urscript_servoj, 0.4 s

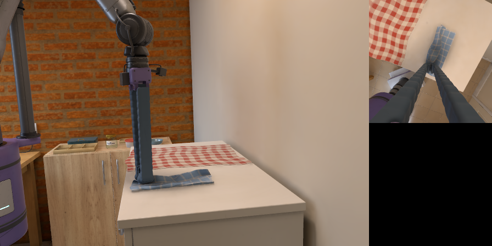R joints -24 29 114 0 37 -37, 590 248 985, 0 0 -100, 88 -48 0, 2. Torso joints 220. Camera 1233 -376 1254, -61 78 -14, 79 61 -4
servoj([-0.4194, 0.5080, 1.9894, -0.0068, 0.6414, -0.6507])
rq_move(253)
set_torso([0.220])

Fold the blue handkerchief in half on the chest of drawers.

servoj([-0.4290, 0.4796, 1.9871, 0.0008, 0.6668, -0.5178])
rq_move(251)
